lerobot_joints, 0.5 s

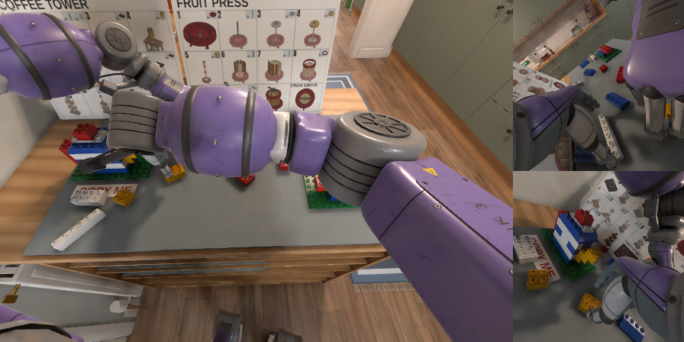R joints 100 -18 -90 84 42 -75 60, 375 302 60, 0 -1 -100, 71 70 0, 42, tips 15 19 124, 24 75 125, 7 75 125, -10 41 66. L joints 112 67 -97 86 124 -61 -69, 504 294 60, 0 0 -100, -25 97 0, 94, tips 15 7 124, 24 -101 126, 7 -101 125, -10 -40 66. Torso joints 424. Base. Head 15 55. Camera 159 19 434, 55 15 -82, 26 -96 0
{"right_j1.pos": 99.7, "right_j2.pos": -17.9, "right_j3.pos": -89.7, "right_j4.pos": 84.5, "right_j5.pos": 41.7, "right_j6.pos": -74.6, "right_j7.pos": 60.4, "right_grip.pos": 43, "right_thumb_x.pos": 15.3, "right_thumb_y.pos": 18.6, "right_thumb_z.pos": 124.1, "right_index_x.pos": 23.6, "right_index_y.pos": 75.0, "right_index_z.pos": 125.2, "right_middle_x.pos": 6.5, "right_middle_y.pos": 75.3, "right_middle_z.pos": 125.0, "right_ring_x.pos": -10.0, "right_ring_y.pos": 40.7, "right_ring_z.pos": 66.1, "left_j1.pos": 112.0, "left_j2.pos": 66.5, "left_j3.pos": -96.9, "left_j4.pos": 86.0, "left_j5.pos": 124.0, "left_j6.pos": -60.9, "left_j7.pos": -68.7, "left_grip.pos": 98, "left_thumb_x.pos": 14.6, "left_thumb_y.pos": 7.3, "left_thumb_z.pos": 124.4, "left_index_x.pos": 23.5, "left_index_y.pos": -101.3, "left_index_z.pos": 125.5, "left_middle_x.pos": 6.5, "left_middle_y.pos": -101.4, "left_middle_z.pos": 125.3, "left_ring_x.pos": -10.1, "left_ring_y.pos": -40.4, "left_ring_z.pos": 65.6, "t1.pos": 423.9, "forward.pos": 0.0, "left.pos": 0.0, "turn_left.pos": 0.0, "pan.pos": 15.3, "tilt.pos": 55.0}

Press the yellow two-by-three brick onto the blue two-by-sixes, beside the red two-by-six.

{"right_j1.pos": 98.8, "right_j2.pos": -17.6, "right_j3.pos": -90.6, "right_j4.pos": 84.3, "right_j5.pos": 40.9, "right_j6.pos": -73.4, "right_j7.pos": 60.8, "right_grip.pos": 43, "right_thumb_x.pos": 15.4, "right_thumb_y.pos": 18.4, "right_thumb_z.pos": 124.1, "right_index_x.pos": 23.6, "right_index_y.pos": 75.0, "right_index_z.pos": 125.2, "right_middle_x.pos": 6.5, "right_middle_y.pos": 75.3, "right_middle_z.pos": 124.9, "right_ring_x.pos": -10.0, "right_ring_y.pos": 40.8, "right_ring_z.pos": 66.2, "left_j1.pos": 111.8, "left_j2.pos": 66.4, "left_j3.pos": -97.0, "left_j4.pos": 85.8, "left_j5.pos": 124.1, "left_j6.pos": -60.8, "left_j7.pos": -68.8, "left_grip.pos": 97, "left_thumb_x.pos": 14.6, "left_thumb_y.pos": 6.8, "left_thumb_z.pos": 124.3, "left_index_x.pos": 23.4, "left_index_y.pos": -100.4, "left_index_z.pos": 125.6, "left_middle_x.pos": 6.5, "left_middle_y.pos": -101.6, "left_middle_z.pos": 125.3, "left_ring_x.pos": -10.1, "left_ring_y.pos": -40.7, "left_ring_z.pos": 65.2, "t1.pos": 424.9, "forward.pos": 0.1, "left.pos": 0.0, "turn_left.pos": 0.0, "pan.pos": 15.2, "tilt.pos": 55.0}
